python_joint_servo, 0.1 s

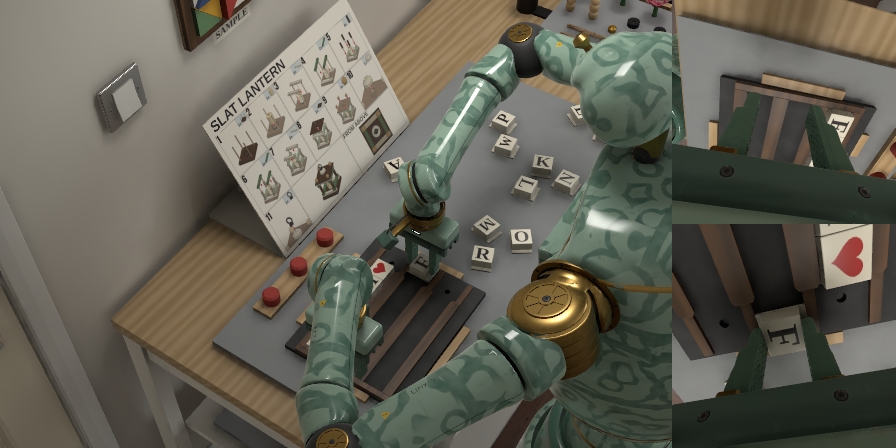R joints 90 9 -106 98 106 -89 28, 400 14 55, 0 0 -100, 100 0 0, 33. L joints 80 70 -84 130 111 -103 2, 368 290 122, 0 -1 -100, 100 -1 0, 44. Torso joints 316. Base. Camera -166 949 1457, 41 -50 -76, -81 -58 -5
right.servo_j([1.575, 0.154, -1.845, 1.706, 1.851, -1.553, 0.482])
right.gripper.move(0.033)
left.servo_j([1.399, 1.221, -1.465, 2.266, 1.931, -1.797, 0.028])
left.gripper.move(0.044)
torso.move(0.316)
base.move(0.000, 0.000, 0.000)

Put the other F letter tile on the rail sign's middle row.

right.servo_j([1.565, 0.143, -1.851, 1.692, 1.845, -1.552, 0.481])
right.gripper.move(0.000)
